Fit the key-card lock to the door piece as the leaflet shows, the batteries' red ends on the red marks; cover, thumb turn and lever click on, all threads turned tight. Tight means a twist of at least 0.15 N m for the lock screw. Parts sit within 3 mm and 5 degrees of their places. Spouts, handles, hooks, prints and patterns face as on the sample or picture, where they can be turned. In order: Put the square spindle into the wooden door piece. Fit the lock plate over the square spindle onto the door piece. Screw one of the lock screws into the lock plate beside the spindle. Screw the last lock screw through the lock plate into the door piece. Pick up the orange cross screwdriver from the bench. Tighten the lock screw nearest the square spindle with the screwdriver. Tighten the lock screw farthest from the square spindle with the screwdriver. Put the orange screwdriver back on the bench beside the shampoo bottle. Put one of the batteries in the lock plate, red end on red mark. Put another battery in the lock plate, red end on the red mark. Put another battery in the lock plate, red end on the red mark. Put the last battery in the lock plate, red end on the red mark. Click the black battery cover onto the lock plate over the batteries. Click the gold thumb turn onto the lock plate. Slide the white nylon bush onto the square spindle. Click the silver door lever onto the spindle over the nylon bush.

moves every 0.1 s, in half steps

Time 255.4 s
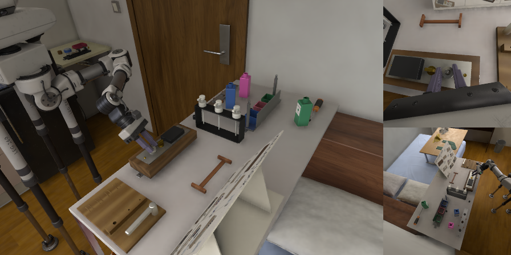C536 R454651426558578479466500406028e412600528

hold
hold
R500494500
R500472496500510500500
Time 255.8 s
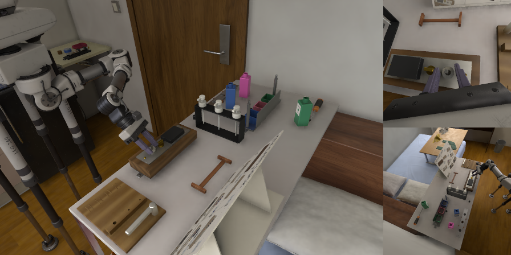C536 R454652426558579479466500406036e412600528

R501446488500522500500
R502430464500542500500
R504430438500562500503
R509448410500578502500
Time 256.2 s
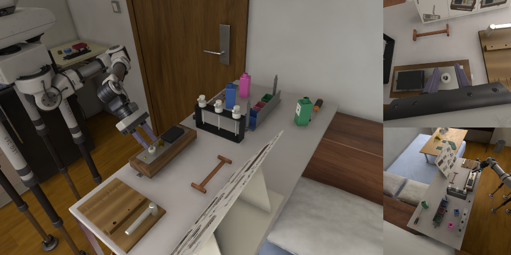C536 R454640419550579465442500418036e410595529

R511470395500584502500
R512490381498588500500
R510498376498588498500
R510500376498588498500
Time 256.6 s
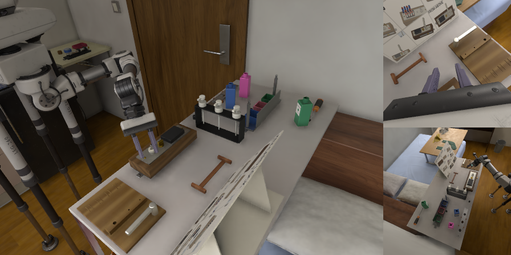C536 R456636400526579444410499457039e420600517

R510500380500588500500
R509506386500590500500
R506518396500588498500
R504542416498582498500
